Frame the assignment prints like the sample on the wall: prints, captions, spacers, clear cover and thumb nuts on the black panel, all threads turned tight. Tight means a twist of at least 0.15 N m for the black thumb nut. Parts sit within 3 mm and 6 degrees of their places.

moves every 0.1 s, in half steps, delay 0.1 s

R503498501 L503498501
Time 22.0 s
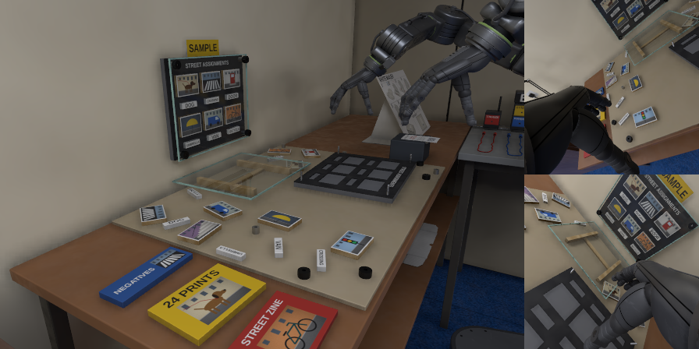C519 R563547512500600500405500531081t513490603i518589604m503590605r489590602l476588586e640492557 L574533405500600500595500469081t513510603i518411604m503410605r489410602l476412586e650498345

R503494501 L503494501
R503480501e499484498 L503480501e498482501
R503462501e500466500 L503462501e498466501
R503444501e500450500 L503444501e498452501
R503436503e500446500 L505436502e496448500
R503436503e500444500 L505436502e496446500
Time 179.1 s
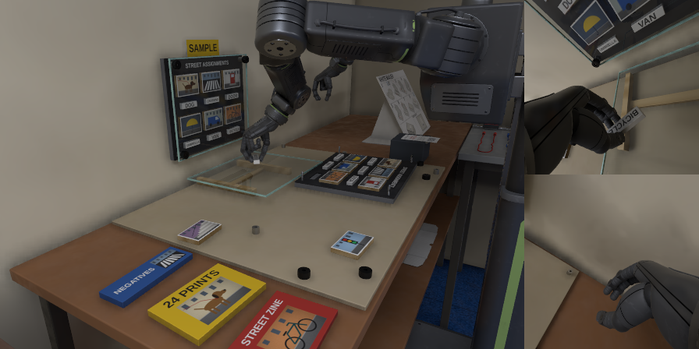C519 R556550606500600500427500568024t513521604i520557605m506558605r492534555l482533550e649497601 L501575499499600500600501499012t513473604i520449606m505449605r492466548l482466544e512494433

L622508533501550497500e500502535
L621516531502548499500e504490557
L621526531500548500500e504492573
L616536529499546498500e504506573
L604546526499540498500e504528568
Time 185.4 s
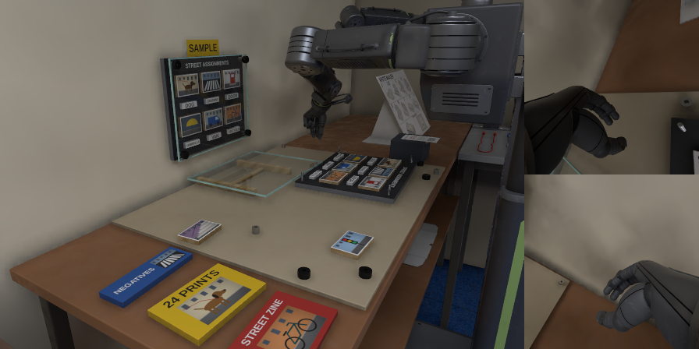C519 R557528606499600500427500568024t513521604i520557605m506558605r492534555l482533550e650490599 L552578576500600498514498401025t512480604i520442605m506442605r492466555l482467550e532511487

L613528502504590498500e531600510
L606540496504580498500e539602509
L586550501504566498500e548590514
L556540503502544499500
L529524502
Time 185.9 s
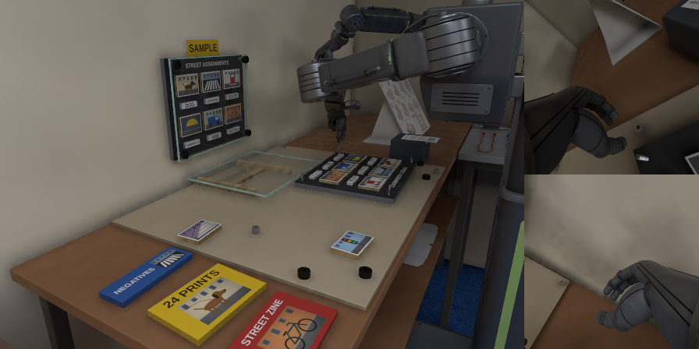C519 R557528606499600500427500568024t513521604i520557605m506558605r492534555l482533550e650490599 L572585579500600500460500409025t512480604i520442605m506442605r492466556l482467550e539529489

hold
hold
hold
hold
hold
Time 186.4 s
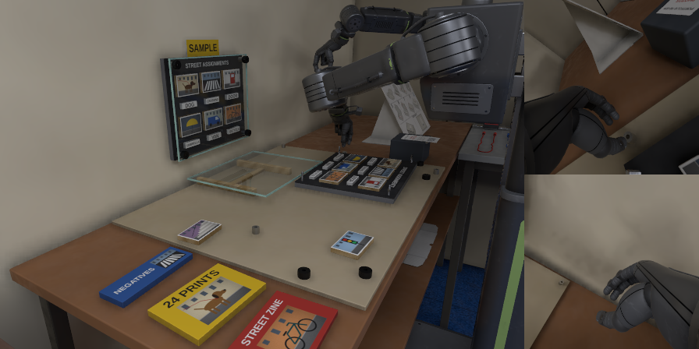C519 R557528606499600500427500568024t513521604i520557605m506558605r492534555l482533550e650490599 L574587580500600500454500411025t512480604i520442605m506442605r492466556l482467550e540531489

L500522496e510522498
L499542494e517540494
L499548494e520542495
L499538494
L500522496
hold
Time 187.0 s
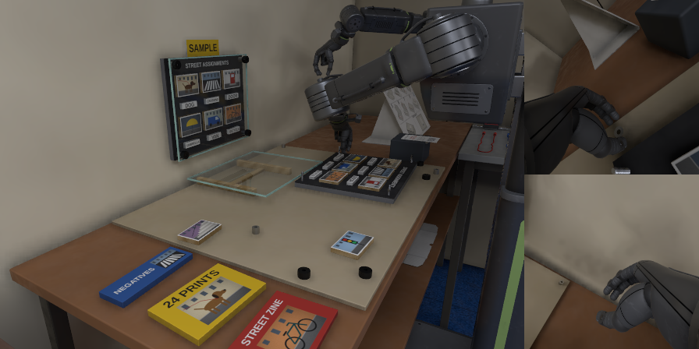C519 R557528606499600500427500568024t513521604i520557605m506558605r492534555l482533550e650490599 L574594579500600500454500411025t512480604i520442605m506442605r492466556l482467550e543537488

hold
Lt500498500i500503500m500503500
Lt500495500i500505500m500505500
Li500505500m500505500
Lt500496500i500505500m500505500
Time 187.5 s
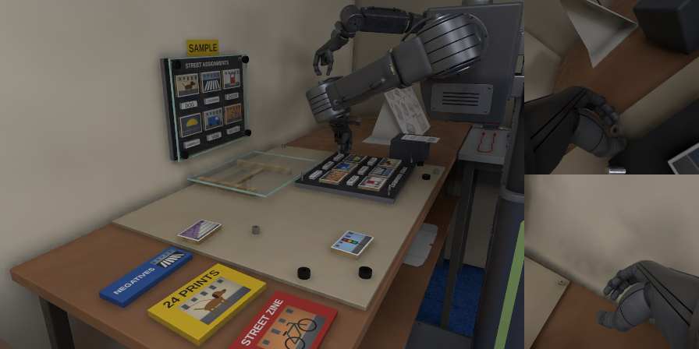C519 R557528606499600500427500568024t513521604i520557605m506558605r492534555l482533550e650490599 L574595579500600500454500411019t512477604i520445605m506445605r492466556l482467550e543537488

Lt500496500i500505500m500505500
Lt500496500i500505500m500505500
Lt500496500i500504500
Lt500497499i500502499m500501499
Lt501492497i499503498m499503498r500500498l501500499
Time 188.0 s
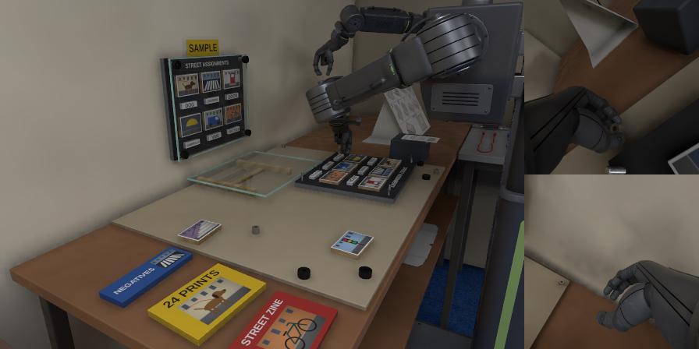C519 R557528606499600500427500568024t513521604i520557605m506558605r492534555l482533550e650490599 L574595579500600500454500411011t512474605i520451606m506450606r492466556l482467550e543537488

Lt501488496i499505498m499505497l501500498
L501496497r500500497
L501482497i499506498m500506498l501500498
L500462496r500500498l500500498
L494434487r500500498l500500498
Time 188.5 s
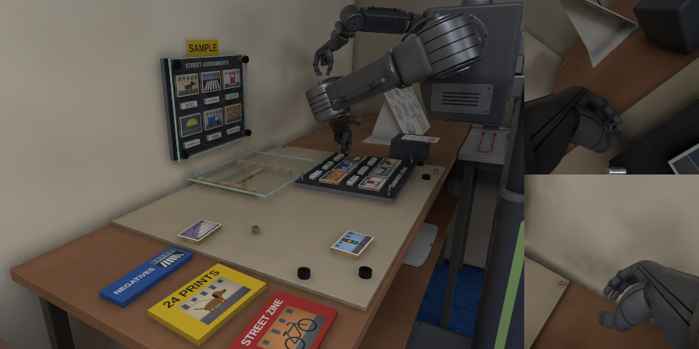C519 R557528606499600500427500568024t513521604i520557605m506558605r492534555l482533550e650490599 L574594579500600500454500411008t513472604i520451605m505451605r492466553l483467547e542536488

L487416475r500500498l500500498
L473416459
L466434448r500500498l500499498
L466470449
L474502461
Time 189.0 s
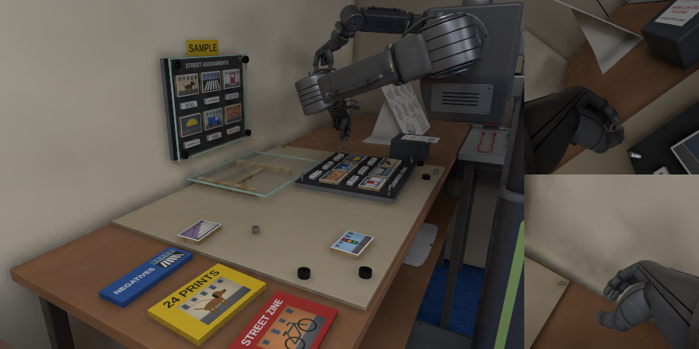C519 R557528606499600500427500568024t513521604i520557605m506558605r492534555l482533550e650490599 L570580573500600500454500411008t513472604i520451605m505451605r492467550l482466545e533530482

L485514476t500490497r500499498l500499499
L494512487
hold
hold
hold
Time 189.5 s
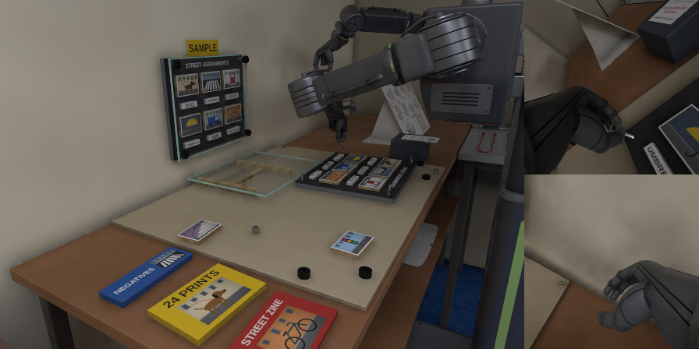C519 R557528606499600500427500568024t513521604i520557605m506558605r492534555l482533550e650490599 L567581569500600500454500411008t513472604i520451605m505451605r492466548l482465543e531532479

L499506494r500499499
L500512491
L500516491
L499516494
L500512496
Le502498504
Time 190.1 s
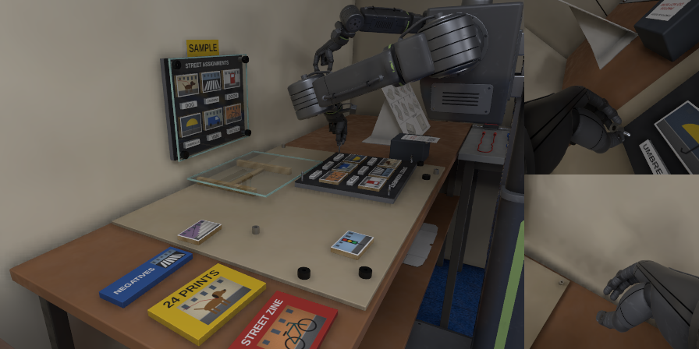C519 R557528606499600500427500568024t513521604i520557605m506558605r492534555l482533550e650490599 L567584569500600500454500411008t513472604i520451605m505451605r492465547l482465543e531533478

hold
hold
hold
L501502497
L501498497
L501492497
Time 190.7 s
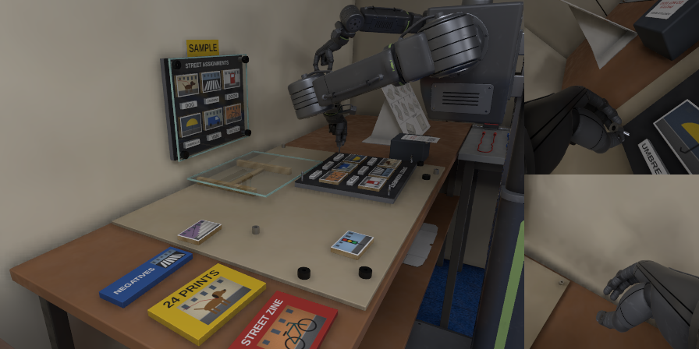C519 R557528606499600500427500568024t513521604i520557605m506558605r492534555l482533550e650490599 L567584569500600500454500411008t513472604i520452605m505451605r492465547l482465543e531532479

L502490499
L500492500
L501498502
L500506500
L502508499
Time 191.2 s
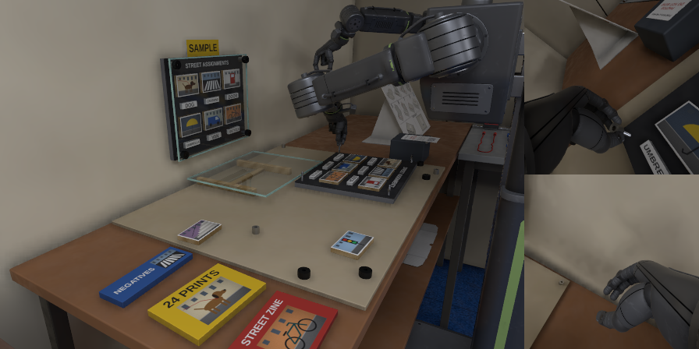C519 R557528606499600500427500568024t513521604i520557605m506558605r492534555l482533550e650490599 L567583569500600500454500411008t513472604i520452605m505451605r492465547l482465543e531532479

L501506497
hold
hold
hold
L501516497t499490497i499504499r499499500
L501532497
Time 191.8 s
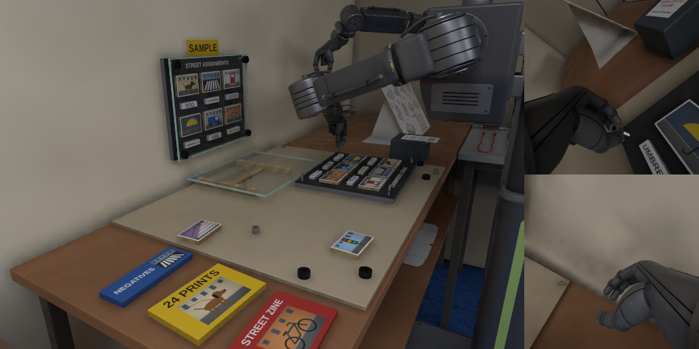C519 R557528606499600500427500568024t513521604i520557605m506558605r492534555l482533550e650490599 L567585569500600500454500411008t513472604i520452605m505451605r492465547l482465543e532533479

L501536497
L501528497t500492498i499504499m500504498
Lt500497499i500501499m500501499
Lt500501500i500499500m500499500
Lt500501500i500498500m500499500
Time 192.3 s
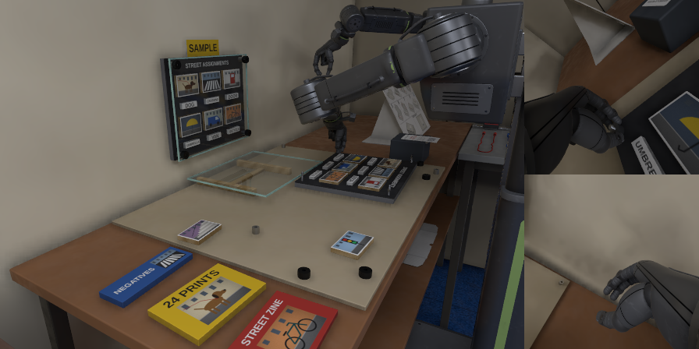C519 R557528606499600500427500568024t513521604i520557605m506558605r492534555l482533550e650490599 L567590569500600500454500411010t512472604i520451605m505450605r491464547l482465543e533536479

Lt500502500i500498500m500498500
Lt500502500i500497500m500498500
Lt500505500i500494500m500494500r500501501l500500501
Lr500500503l500502502
Lt501502500r500501503l500501502
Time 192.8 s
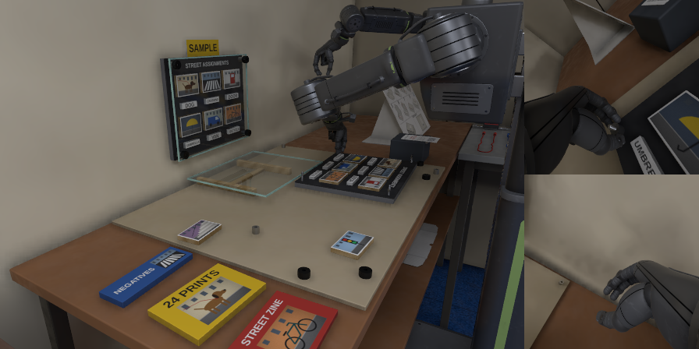C519 R557528606499600500427500568024t513521604i520557605m506558605r492534555l482533550e650490599 L567590569500600500454500411019t512477604i520445605m505446605r491465548l481465544e533536479

Lr501502504l501501504
L501494497r500501505l501501504
L501472497l500500503
L501446497
L501422497r500500502l500500501
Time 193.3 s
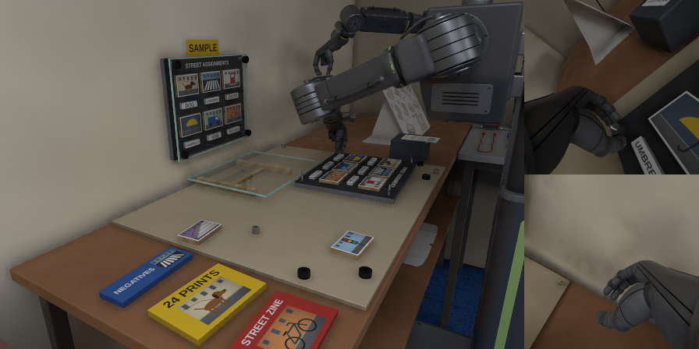C519 R557528606499600500427500568024t513521604i520557605m506558605r492534555l482533550e650490599 L567588569500600500454500411022t513478604i520443605m505443605r491466554l482467549e532534479

L501410497t500501500e482452504
L501406497
L501408497l501500501
L500434496
L500462496
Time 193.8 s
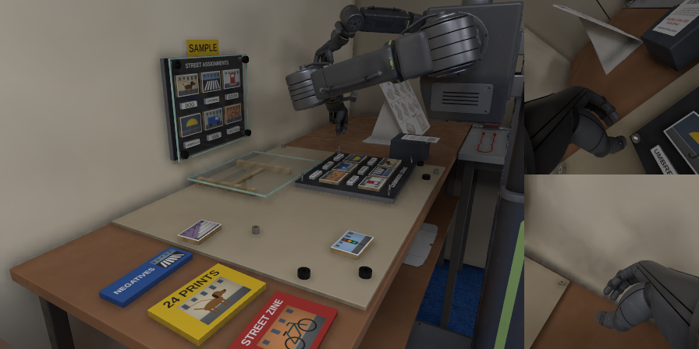C519 R557528606499600500427500568024t513521604i520557605m506558605r492534555l482533550e650490599 L567571569500600500454500411023t513479604i520443605m505443605r491466555l482467550e529525479

hold
hold
hold
hold
R482526499500510500500t500499500i500501500m500501500 L478498466
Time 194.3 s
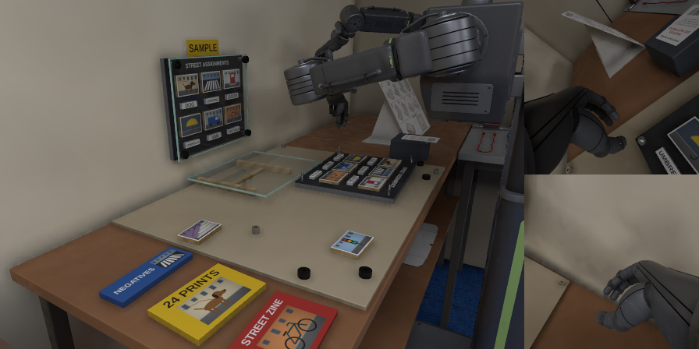C519 R557528606499600500427500568024t513521604i520557605m506558605r492534555l482533550e650490599 L567568569500600500454500411023t513479604i520443605m505443605r491466556l482467550e529524479

R461556502500520500500 L454498433
R440584503500530500500 L432500401
R431596502502534499500 L419500387e443500387
R428604501502536499500e400520492 L416500382e449494381
R432606504503536501500e396526488 L417500379
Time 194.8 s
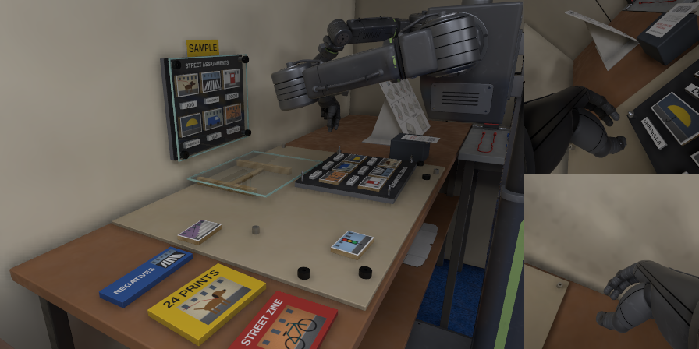C519 R546543607501600500441501580026t513520604i520558605m506559606r492534555l482533550e636493600 L554568552500600501454501411023t513479604i520443605m505443605r491466556l482467550e519525461

R432608504501536502500e393534482 L417498379
R433608506501536502500e393540476 L417500379
R432610504501536502500 L417500379
R434610503503534501500 L417502377
R438612504503532501500 L417500377
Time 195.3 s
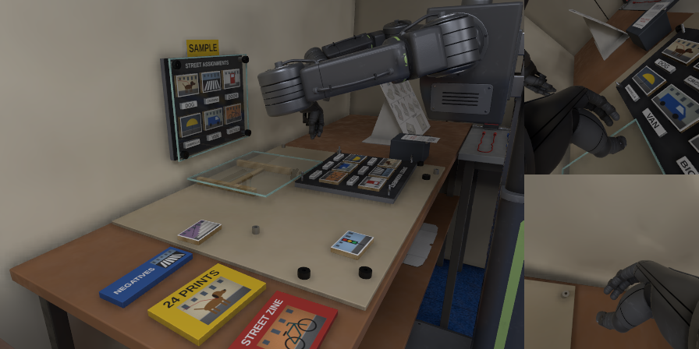C519 R532565609500600500462501593026t513520604i520558605m506559606r492534555l482533550e614501595 L537568529500600501454501411023t513479604i520443605m505443605r491466556l482467550e514523435

R443610504501530502500 L415500378
R453602503501526502500 L417500379
R465588500501520502500 L417500379
R480560500 L417502379
L416502380e528482411
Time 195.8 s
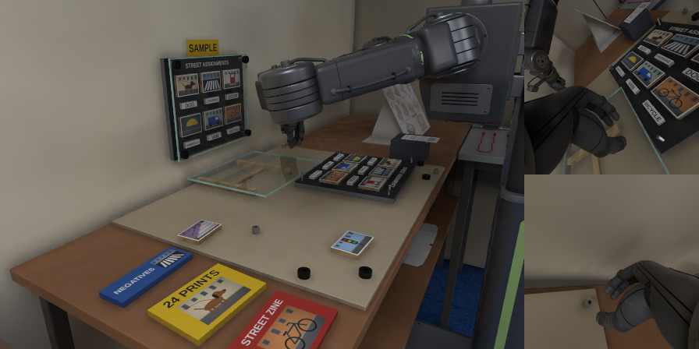C519 R523585610501600500478500598026t513520604i520558605m506559606r492534555l482533550e600514586 L520569504500600501454501411023t513479604i520443605m505443605r491466556l482467550e517522411

L416502382e529480419
L418502381e529476428
L418502381
L417504384
L427506395
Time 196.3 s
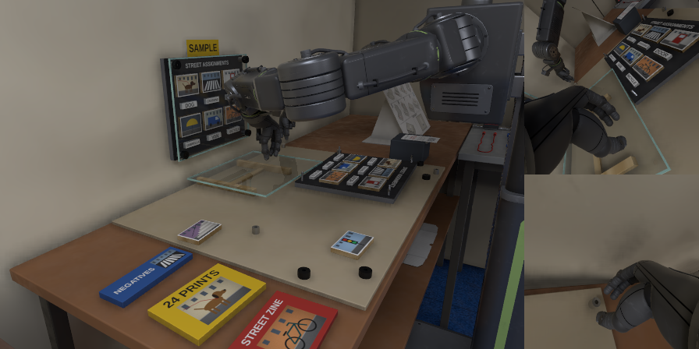C519 R522587610500600500479500598026t513520604i520558605m506559606r492534555l482533550e599515585 L502569480500600501454501411023t513479604i520443605m505443605r491466556l482467550e523517396

L438508410
L460506441
L479502468
hold
hold
